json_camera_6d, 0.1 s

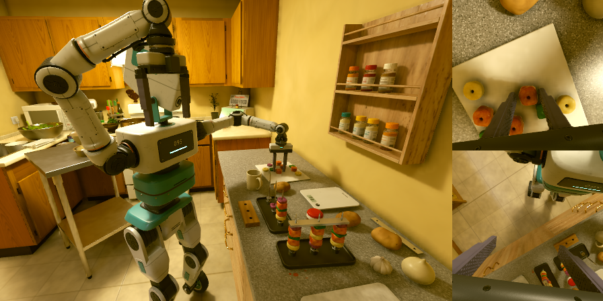R -163 -96 589, 2 94 33, 54 -29 79, 128. L 329 118 1266, 2 94 34, -100 1 5, 48. Base. Camera 1487, -2 -94 -33
{"right": {"position": [-0.163, -0.096, 0.589], "rotation": [-0.842, -0.163, 0.515, 0.540, -0.292, 0.789], "gripper": 0.128}, "left": {"position": [0.329, 0.118, 1.266], "rotation": [-0.048, 0.338, -0.940, -0.999, 0.006, 0.053], "gripper": 0.048}, "base": [0.000, 0.000, 0.000]}

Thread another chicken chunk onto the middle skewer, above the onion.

{"right": {"position": [-0.163, -0.095, 0.589], "rotation": [-0.841, -0.163, 0.515, 0.540, -0.293, 0.789], "gripper": 0.128}, "left": {"position": [0.329, 0.123, 1.268], "rotation": [-0.048, 0.337, -0.940, -0.999, 0.008, 0.054], "gripper": 0.045}, "base": [0.000, 0.000, 0.000]}
